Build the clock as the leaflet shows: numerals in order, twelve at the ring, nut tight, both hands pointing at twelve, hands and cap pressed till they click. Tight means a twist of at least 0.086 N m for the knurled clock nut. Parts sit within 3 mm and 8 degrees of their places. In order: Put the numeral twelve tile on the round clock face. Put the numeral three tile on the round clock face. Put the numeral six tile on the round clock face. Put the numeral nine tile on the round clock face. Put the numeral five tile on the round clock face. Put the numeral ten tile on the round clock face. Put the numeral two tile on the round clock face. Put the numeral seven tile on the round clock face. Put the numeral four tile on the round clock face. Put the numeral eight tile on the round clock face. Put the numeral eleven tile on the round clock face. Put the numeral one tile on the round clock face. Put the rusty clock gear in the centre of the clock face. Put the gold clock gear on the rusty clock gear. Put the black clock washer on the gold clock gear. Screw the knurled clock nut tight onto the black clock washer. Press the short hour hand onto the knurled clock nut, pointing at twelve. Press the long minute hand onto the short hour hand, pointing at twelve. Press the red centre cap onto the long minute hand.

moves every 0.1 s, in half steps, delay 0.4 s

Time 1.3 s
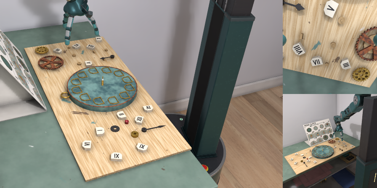C537 R445687604500600500403500478148t500416653i573542653m427542653e488604609

hold
B500500502
B500500508
B500500516
B500500525
R500500497 B500500533
B500500540
B500500547
R502500499 B500500553
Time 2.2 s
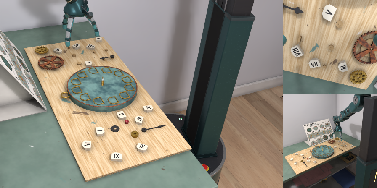C537 R446687599500600500403500474148t500416653i573542653m427542653e489604606

B500500560
R502500499 B500500566
B500500571
B500500575
B500500579
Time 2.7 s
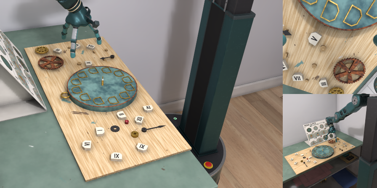C537 R453687576500600500410500457148t500416653i573542653m427542653e494604590

B500500583
R502500499 B500500585
B500500586
B500500587
B500500588
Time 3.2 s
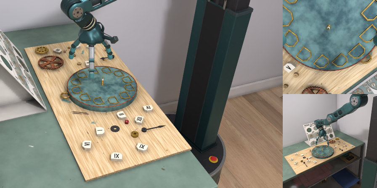C537 R469687546500600500423500436148t500416653i573542653m427542653e503604573

B500500587
B500500585
B500500582
B500500580
B500500576
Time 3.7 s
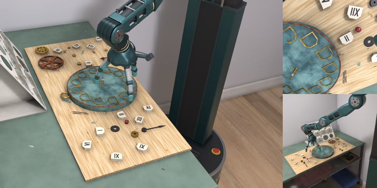C537 R502688514500600500449500414148t500416653i573542653m427542653e528605549

B500500571
B500500565
B500500559
R497500501 B500500554
B500500547
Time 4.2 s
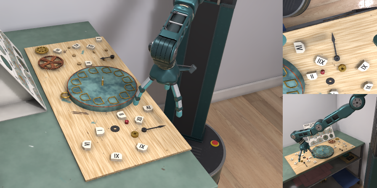C537 R536687497500600500475500403148t500416653i573542653m427542653e551605538

B500500540
B500500532
R498500499 B500500524
B500500516
R496498500
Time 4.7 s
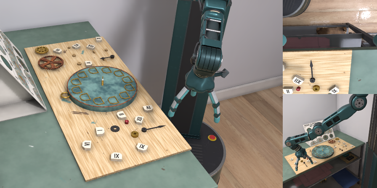C537 R561687491500600500494500400148t500416653i573542653m427542653e567605534

B506500502
R499500502 B520500500
B536500500
B547500500
B552500500
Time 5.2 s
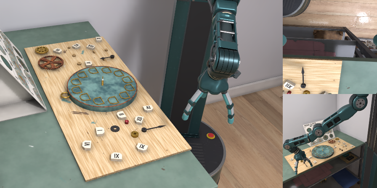C537 R567687490500600500499500400148t500416653i573542653m427542653e572604533

B548500501
B536500501
B519500500
B506500496
B499500487
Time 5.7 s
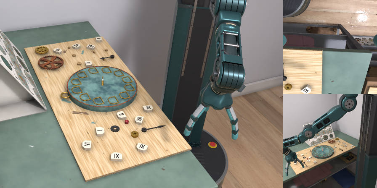C537 R567688469500600500499500400148t500416653i573542653m427542653e572605516

B498500475
R498502496 B499500462
B500500451
R496502495 B501500442
B501500434
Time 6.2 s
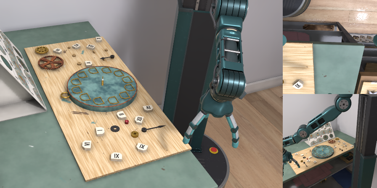C537 R563687464500600500496500400148t500416653i573542653m427542653e569605506

R498498506 B500500427
B499500423
B500500420
B500500418
B500500419
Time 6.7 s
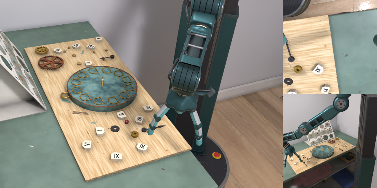C537 R534687469500600500474500403148t500416653i573542653m427542653e549604510

B500500422
B500500427
B500500433
B500500441
B500500451
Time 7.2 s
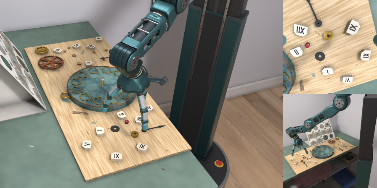C537 R499688487500600500448500415148t500416653i573542653m427542653e525604522

R502500498 B500500462
B500500474
R502500498 B500500486
R502500498
hold
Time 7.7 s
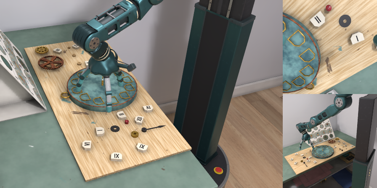C537 R480687505500600500432500426148t500416653i573542653m427542653e513604532

hold
hold
hold
hold
E492497
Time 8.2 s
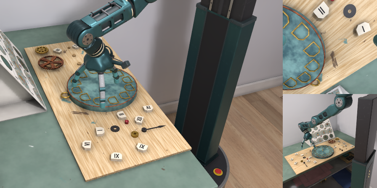C537 R477687508500600500430500429148t500416653i573542653m427542653e510604535

E470487
E437473
E403459
E378449
E368445
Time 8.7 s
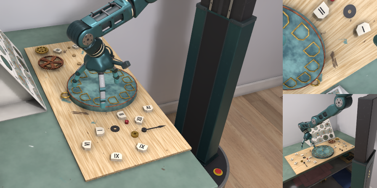C537 R477687508500600500430500429148t500416653i573542653m427542653e510604535

E374447
E395456
E430471
hold
hold
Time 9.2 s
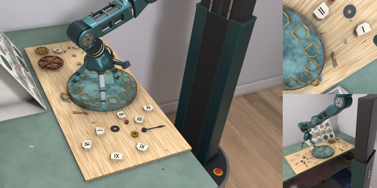C537 R477687508500600500430500429148t500416653i573542653m427542653e510604535

hold
hold
hold
hold
R488504489495500506500t500501500i499500500m501500500
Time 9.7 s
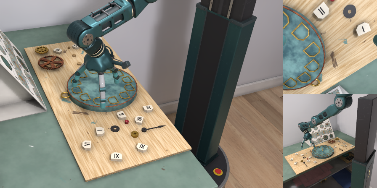C537 R477687508500600500430500429148t500416653i573542653m427542653e510604535

R477508479489500512500t500507500i494497500m506497500
R473508475485500515500t500512500i490494500m510494500
R473508477488500514500t500511500i490495500m510495500
R482504486490500511500t500508500i491495500m509495500
R494498495494500508500t500505500i491495500m509495500
R502498501495500506500t500505500i491495500m509495500
R502498501494500508500t500506500i491495500m509495500
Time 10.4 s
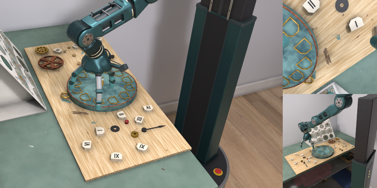C537 R472689504492599493430489429132t500426653i564537653m436537653e511605536

R504498502488500514500t500507500i491495500m509495500
R504498502484498519500t500508500i490494500m510494500
R510498503482496522500t500508500i490494500m510494500
R514496503480494526500t500508500i490494500m510494500
R523492503481490528500t500508500i490494500m510494500
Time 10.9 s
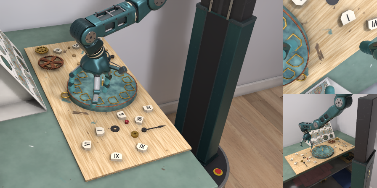C537 R471689502486598487431481430107t500435653i552530653m448530653e515613540

R530490502482484531500t500508500i489494500m511494500
R539490502487478529500t500510500i489494500m511494500
R546492502493472526500t500512500i495497500m505497500
R554494501502466522500t500513500i496497500m504497500
R563500501510460519500t500512500
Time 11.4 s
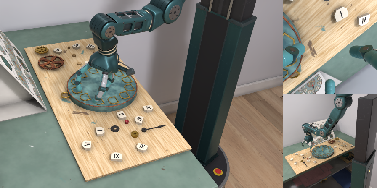C537 R474687502465588469443454432072t500449653i536521653m464521653e534632555

R565506500517456515500t500507498i488493496m512493496
R565510500520454513500t500502500i499499500m501499500
R564514499522454509500t500501500i502501500m498501500
R563520501523456507500
R556526500524460501500
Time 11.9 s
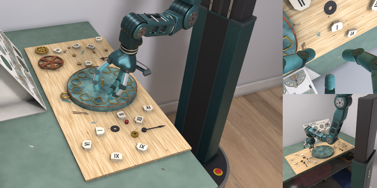C537 R488686503459581457476446419046t500467653i526515653m474515653e549639564

R550534499527464496500
R545540496529468492500
R539544498531472489500
R529544497531480484500
R518540496529488483500
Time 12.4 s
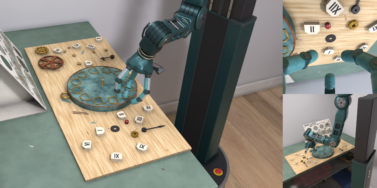C537 R503690503469586460511461408044t500469652i526515652m474515652e555640567

R511536497530492482500
R508534497528496481500
R504524497521498486500
R501516498516500490500
R500510500513500493500
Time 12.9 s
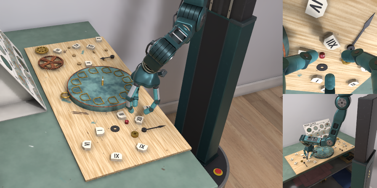C537 R513702503488598482529486405044t500469652i526515652m474515652e551637554

R498506499510500494500
hold
hold
hold
R499516502t500503500i498499500m502499500
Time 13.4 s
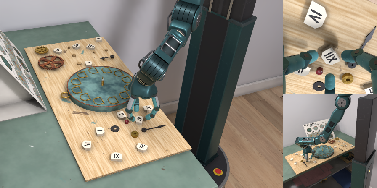C537 R514707503499600499529499404044t500469652i526515652m474515652e546631543

R499528502t500505500i496498500m504498500
R499522502t500505500
Rt500505500i496498500m504498500
Rt500505500i496498500m504498500
Rt500505500i496498500m504498500
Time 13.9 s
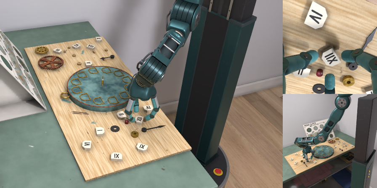C537 R513709503500600500530500404043t500470652i526515652m474515652e545630542

Rt500505500i496498500m504498500
R500498500t500500499i501500500m504498500
R500492500t500502499i498499499m502499499
R500484500497500501500t500506498i493496497m506497497
R496474503486500509500t500505499i494496498m504498498
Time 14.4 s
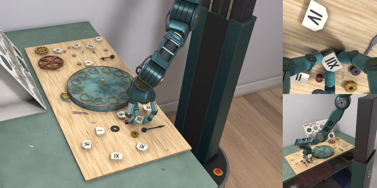C537 R513712503500600500529500404029t500478653i520512653m480511652e545629542

R494464508476502517500
R488456514469500520500t500504498
R461438527477492522500t500505498i493496497m504498498
R430422540487482520500m505497498
R405422548504472513500i492495497
